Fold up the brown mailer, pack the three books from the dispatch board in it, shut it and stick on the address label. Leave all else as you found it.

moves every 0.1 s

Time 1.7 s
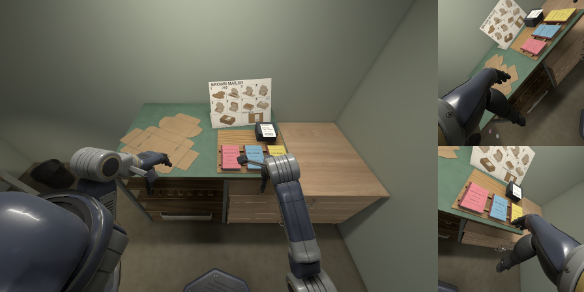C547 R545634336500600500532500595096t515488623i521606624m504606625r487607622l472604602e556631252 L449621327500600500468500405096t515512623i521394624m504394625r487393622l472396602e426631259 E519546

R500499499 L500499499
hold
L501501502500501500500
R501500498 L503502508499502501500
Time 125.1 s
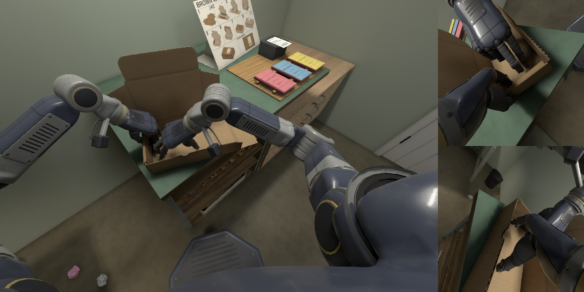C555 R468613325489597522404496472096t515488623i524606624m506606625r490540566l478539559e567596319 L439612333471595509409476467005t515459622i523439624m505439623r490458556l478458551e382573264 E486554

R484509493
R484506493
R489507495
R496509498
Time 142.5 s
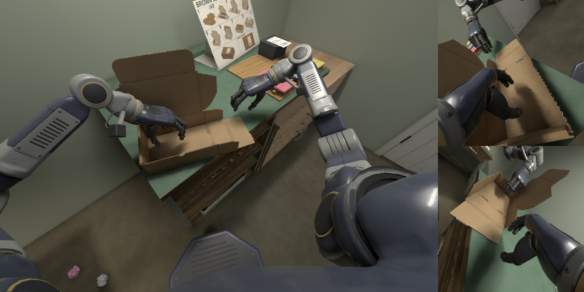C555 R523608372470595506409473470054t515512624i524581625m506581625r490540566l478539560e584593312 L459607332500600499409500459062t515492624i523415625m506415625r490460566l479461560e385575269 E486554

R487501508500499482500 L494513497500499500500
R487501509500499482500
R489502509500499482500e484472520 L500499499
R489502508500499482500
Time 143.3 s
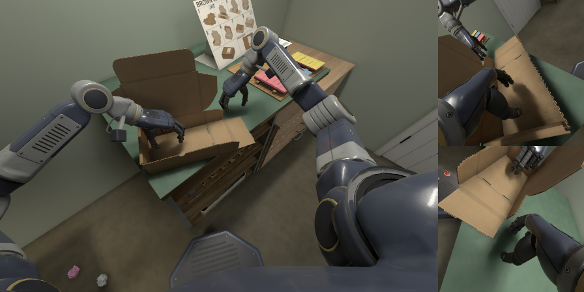C555 R517613379513599504406513468054t515512624i524581625m506581625r490540566l478539560e572576325 L459610331500600499409500458062t515492624i523415625m506415625r490460566l479461560e385577267 E486554

R501514496
R501512494
R503507489
R507506484
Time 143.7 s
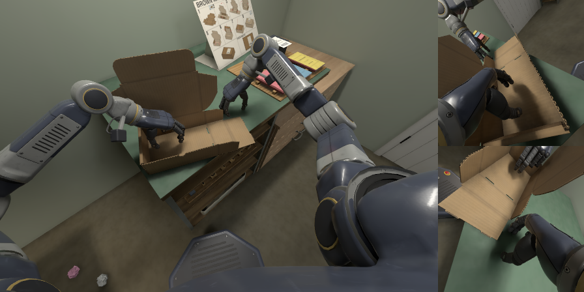C555 R517616377512599505406513468052t515512624i522579625m506581625r490540566l478539560e573580324 L459610331500600499409500458062t515492624i523415625m506415625r490460566l479461560e385577267 E486554

R508506482
R508506481i502503501m501501501
R508506481i502504501
R508505483i503505501m501502501e512506492
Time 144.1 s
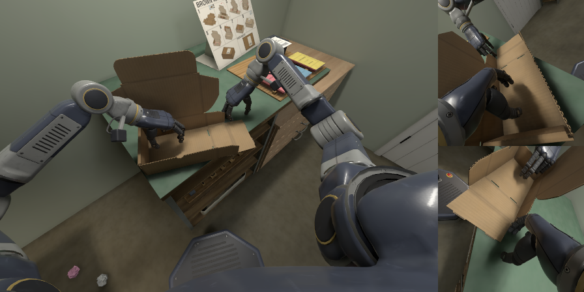C555 R520616370511599505406512468052t515512624i522579625m506580625r490540566l478539560e579584320 L459610331500600499409500458062t515492624i523415625m506415625r490460566l479461560e385577267 E486554

R504500492499499499500i503505501
R501494502499499501500i503505500
R500491506498499507500i502504500m500501500
R503491506496500512500i499499500m499500500
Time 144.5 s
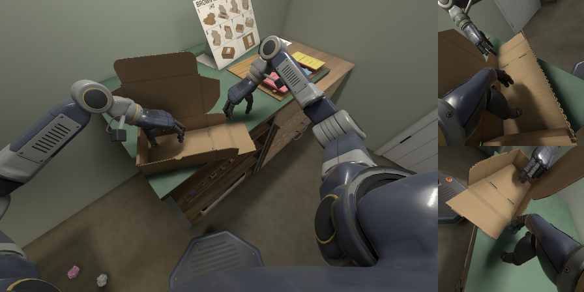C555 R521613370504600502406504467056t515513624i526584626m507582626r490540566l478539560e580584319 L459610331500600499409500458062t515492624i523415625m506415625r490460566l479461560e385577267 E486554

R505492505495500515500i498498500
R505493504494500516500m500499500
R504494504494500516500i499499500
R504495504495500515500i500499500
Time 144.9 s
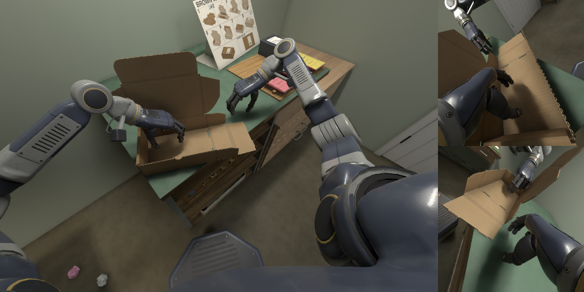C555 R522611372480598493408479468054t515512624i524582626m507582626r490540566l478539560e579586319 L459610331500600499409500458062t515492624i523415625m506415625r490460566l479461560e384577267 E486554

R502497502497500509500
hold
R500499499
R500499499
R499499499501501501500 L499501498501501500500
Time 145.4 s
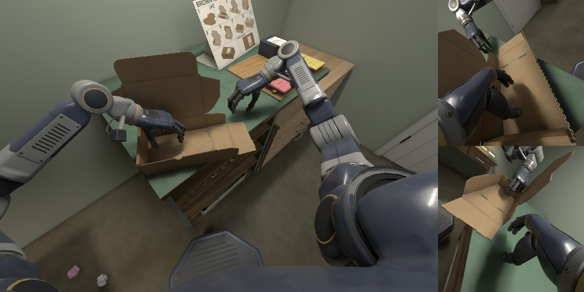C555 R522610372475596491409474468054t515512624i524581626m507581626r490540566l478539560e579587319 L459610331500600499409500458062t515492624i523415625m506415625r490460566l479461560e384577267 E486554

R496500501504504504500 L498507496501505500500
R493500502508508508500 L497513493500508500500
R487500501510509509500e509521484 L498515494500506500500
R482501497509509508500e506521484 L499514497e501505498
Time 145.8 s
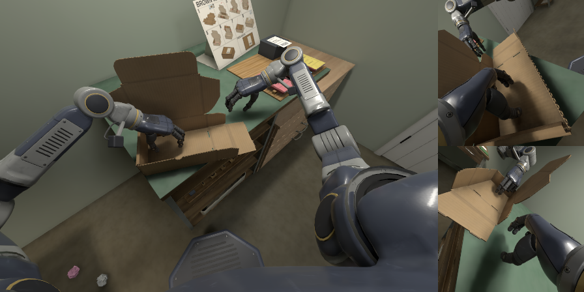C555 R518610374466594504409468474054t515512624i524581626m507581626r490540566l478539560e581593314 L458614330500600500406500466062t515492624i523415625m506415625r490460566l479461560e384580265 E486554

R475501489507506505500 L500514499
R472501481506503502500 L500513499
R483503472506502500500 L499514498
R497504466507502499500 Lm500498501
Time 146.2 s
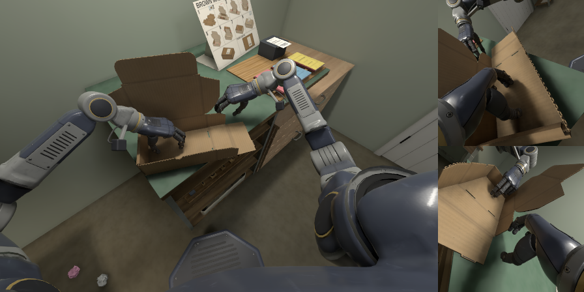C555 R508611367463591516409467477054t515512624i524581626m507581626r490540566l478539560e582603307 L458616330500600501406500466062t515493624i523415625m506415625r490460566l479461560e384581266 E486554

R500504463509503499500e511525467
R495505463511503498500 Lt500498500i501499500
R487505465514503497500 Li501498500
R480505469516503496500 Lm500497501
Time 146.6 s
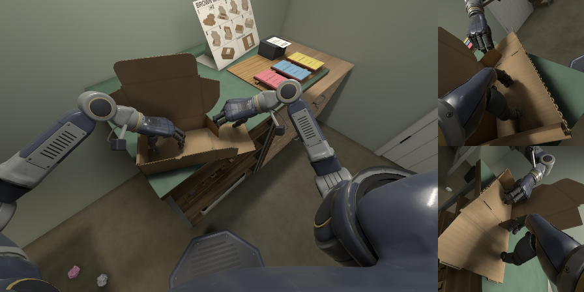C555 R506613352467588533407474476054t515512624i524581626m506581626r490540566l478539560e584614292 L458616331500600501406500466063t515493624i523415625m506416625r490460566l479461560e384581266 E486554

R473504476515503496500 Lt500497501
R467503485514503496500m500501499
R464501496512502497500 Lt500497501i501498501
R466499503510501499500
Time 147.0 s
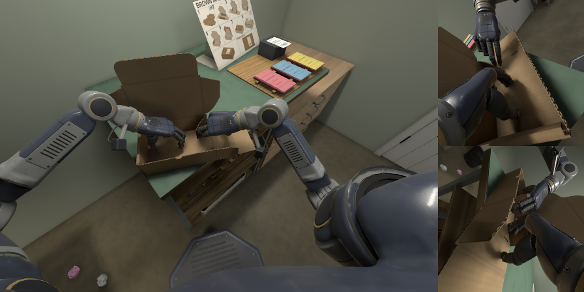C555 R493614346473581553404484476053t515512624i524581626m506580625r490540566l478539560e579619289 L457616331500600501406500466062t515493624i524415625m506415625r490460566l479461560e384581266 E486554

R479499504506500500500 Lm500497502
R493500502502500500500
Rm500502501 Lm500497501
R502499499499500500500 Lt500497501
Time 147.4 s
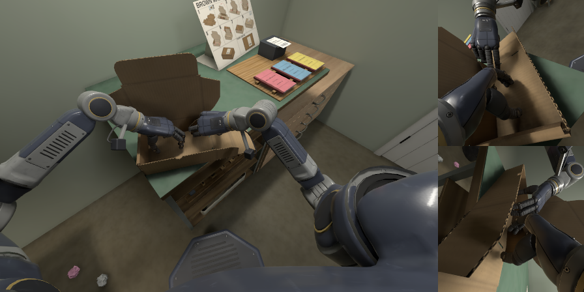C555 R488614347474578557404486476054t515512624i524581626m507581625r490540566l478539560e577619291 L457616331500600501406501466062t515492624i524415626m506415625r490460566l479461560e384581266 E486554

R510494492494499500500m499501501e508495501
R521489486489498501500e513493500 Li501498500
R532490492487498502500e515495496 Lt500499500i500498500m500498501
R538494500486497503500e515495494 Lt500495500i500501500m500502500r500500499l500500499
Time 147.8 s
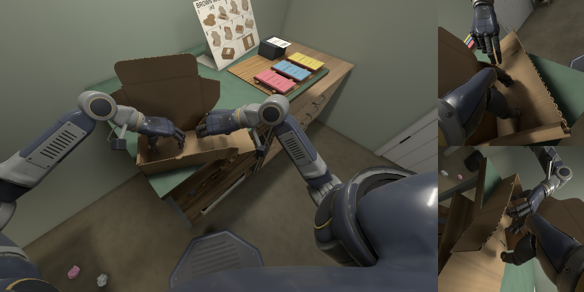C555 R496611343471584546405481476054t515512624i524581626m506582626r490540566l478539560e581617290 L457616331500600501406500466062t515492625i524415626m506415625r490460566l479461560e384581266 E486554

R542496506486497504500m501499500e515494495 Lt500491499i500503499m500505499r500500497l500500497
R544496506487497504500e515494495 Lt500488499i500504499l501500497
R545498496486496503500e514495492 Lt500489500i500504500m500504500r500500497
R546500484485496502500e513497487 L499514498t500492500i500503500m500500501r500500497l501499497
